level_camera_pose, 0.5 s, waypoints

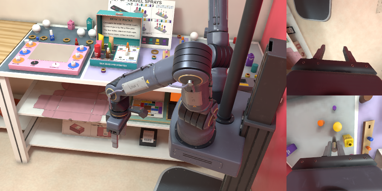R 437 869 1614, 0 100 0, -98 0 19, 16. L -51 821 815, 0 100 0, -35 0 -94, 60. Base. Camera 1749, 3 61 80, 100 -5 0
R609717654500600500402500519016 L487705454500600500465500406060 B500500500

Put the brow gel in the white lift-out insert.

R580697650500600500401500517011
